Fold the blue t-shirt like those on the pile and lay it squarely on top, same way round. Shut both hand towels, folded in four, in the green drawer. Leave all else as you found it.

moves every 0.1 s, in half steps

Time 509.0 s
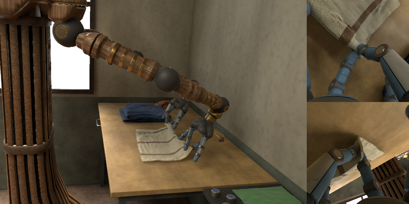C514 R549648598447585492418447478000t500489682i616500677m500507682r384500677e509549543 L530648698450585482417448481002t500510680i616500677m502489679r385500677e466551724

L497496500
hold
hold
hold
hold
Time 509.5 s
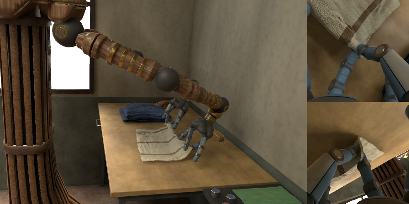C514 R549648598448585492418447478000t500489682i616500677m500507682r384500677e509549543 L530648698451585482417448481002t500510680i616500677m502489679r385500677e467551724

hold
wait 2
R493492500501500496500 L493494500502500497500
R487486498500500493500 L487488498505500493500
R483482496500498490500 L485484497505502493500
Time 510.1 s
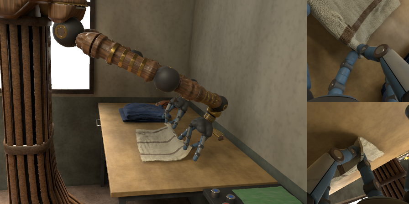C514 R549647597450586492417450478000t500489682i616500677m500507682r384500677e509548539 L529648698453587484416450480002t500510680i616500677m502489679r385500677e464550728

R482482497500500490500 L485486497503502492500
R485482497501500491500 L487486498504500491500
R485484497501500491500e500486476 L487486498504500491500
R482484497500500490500 L487486498503500492500e491490520
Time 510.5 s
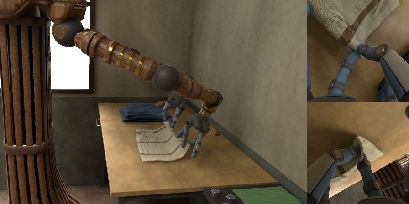C514 R546644597457590492413456477000t500489682i616500677m500507682r384500677e508545530 L526645698458590487412457479002t500510680i616500677m502489679r385500677e460549736

R481484496500500490500 L485488497504500491500e491488520
R483484496502500490500 L485488497504500491500
R481486496502500490500 L483488496504500491500
R481488496501500488500 L485488497504500491500
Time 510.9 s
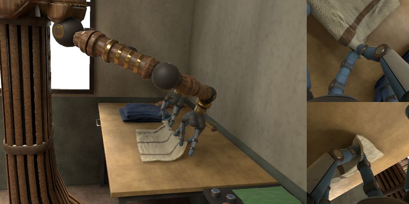C514 R542641596465593493410464477000t500489682i616500677m500507682r384500677e507542522 L524643697465593491410464478002t500510680i616500677m502489679r385500677e455547742

R481490496500500490500 L485492497505500489500
R481492496501500488500 L485494497505500489500
R479492495501500488500 L483494496504500488500
R479492495504500488500 L482494497504500488500
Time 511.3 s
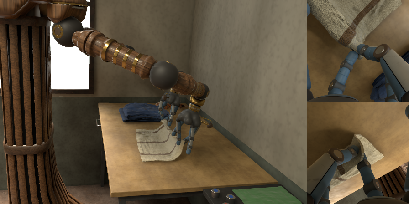C514 R539640595473596493407472477000t500489682i616500677m500507683r384500677e505540515 L521642696473596494407473477002t500510680i616500677m502489679r385500677e451546748

R481492496504500488500 L482494497502500490500
R479494495504500488500 L483494496501500488500
R479494495504500488500e492494477 L483494496502500487500
R477494494502500487500e492492477 L483496496504500488500e483496517
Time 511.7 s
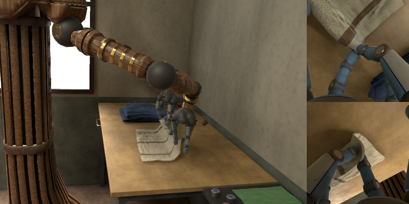C514 R535639595483598495405482476000t500490682i616500677m500507683r384500677e502539508 L518641696482598496405482476002t500510680i616500677m502489679r385500677e445546753

R478494497502500487500e490494479 L482496497504500488500e484494516
R479496495504500488500e489498478 L482496497504500488500e481498516
R477496494504500488500 L483496496502500487500e479500517
R477496494504500488500 L482496495502500487500
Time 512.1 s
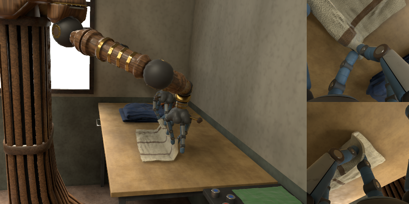C514 R531638594492600498403492476000t500490681i616500677m500507683r384500677e500538502 L515640695492600499403492476002t500510680i616500677m502488679r385500677e440545758

R478494497505500486500 L482496497505500486500
R476496496503500485500 L482498497505500486500
R476498493502500487500 L481498496502500487500
R477498494504498488500 L479498495502500487500
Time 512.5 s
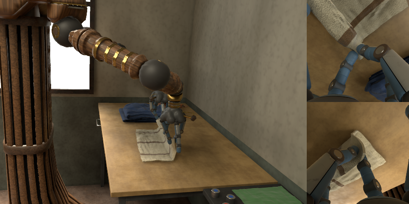C514 R527637593503600500403503476000t500490681i616500677m500507683r384500677e496538496 L512640694503600501403503476002t500510679i616500677m502488679r385500677e435545761

R476498496504500488500 L481498496504500488500
R476500496502500487500 L482500495504500488500
R477502494502500487500 L480502493502500487500
R476504496504500488500 L479504495502500487500e481504509
